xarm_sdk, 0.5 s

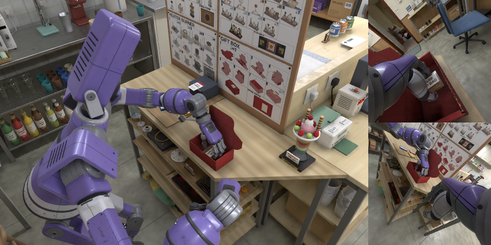R 472 -236 987, 7 15 -99, 38 91 17, 25, tips 15 27 124, 24 67 126, 7 67 126, -10 40 66. L 492 90 878, 0 0 -100, -53 85 0, 50, tips 16 -14 125, 21 -80 126, 4 -79 125, -12 -79 121. Base. Camera 318 -754 1800, 6 75 -66, 99 -13 -6
right.set_servo_cartesian([471.9, -236.0, 986.9, 170.3, 0.1, 157.1])
right.set_gripper_position(225)
right.move_thumb(15.0, 26.5, 124.2)
right.move_index(23.8, 66.8, 125.7)
right.move_middle(6.6, 67.2, 125.6)
right.move_ring(-10.4, 40.5, 65.6)
left.set_servo_cartesian([492.4, 89.5, 878.1, 179.9, -0.2, -148.3])
left.set_gripper_position(447)
left.move_thumb(15.7, -14.2, 124.5)
left.move_index(20.9, -80.1, 125.5)
left.move_middle(3.5, -79.3, 125.5)
left.move_ring(-12.3, -78.6, 121.3)
base.move(0.0, 0.0, 0.0)

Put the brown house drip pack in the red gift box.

right.set_servo_cartesian([471.9, -236.2, 986.9, 170.3, 0.1, 157.1])
right.move_thumb(15.3, 26.8, 124.9)
right.move_middle(6.6, 67.1, 125.6)
right.move_ring(-10.4, 40.5, 65.7)
left.set_servo_cartesian([491.8, 89.9, 866.5, 180.0, -0.1, -148.3])
left.set_gripper_position(317)
left.move_thumb(16.7, -29.2, 122.5)
left.move_index(20.9, -71.0, 124.5)
left.move_middle(4.5, -75.2, 124.4)
left.move_ring(-12.8, -77.2, 121.6)
base.move(0.0, 0.1, 0.0)
